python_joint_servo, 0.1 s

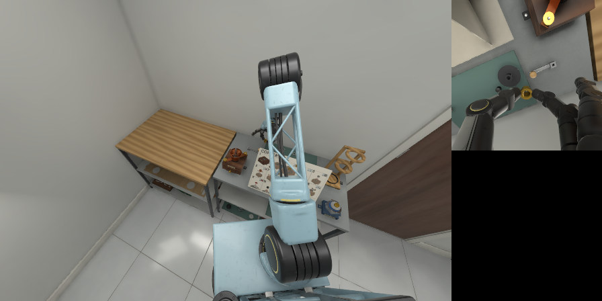R joints -2 49 -23 94 30 41 -71, 768 -162 185, 4 2 -100, 81 58 5, 19, tips 0 -23 175, 30 101 174, 0 19 177, -30 99 175. Torso joints 660. Base. Camera 17 197 987, 64 -5 -77, -8 -100 0
arm.servo_j([-0.042, 0.856, -0.401, 1.646, 0.517, 0.712, -1.247])
arm.gripper.move(0.019)
arm.move_thumb(0.000, -0.023, 0.175)
arm.move_index(0.030, 0.101, 0.174)
arm.move_middle(0.000, 0.019, 0.177)
arm.move_ring(-0.030, 0.099, 0.175)
torso.move(0.660)
base.move(0.000, 0.000, 0.000)

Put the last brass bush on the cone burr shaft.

arm.servo_j([-0.127, 0.818, -0.410, 1.695, 0.516, 0.699, -1.188])
arm.gripper.move(0.005)
arm.move_thumb(0.000, -0.014, 0.172)
arm.move_index(0.030, 0.100, 0.174)
arm.move_middle(0.000, 0.006, 0.172)
arm.move_ring(-0.030, 0.098, 0.175)
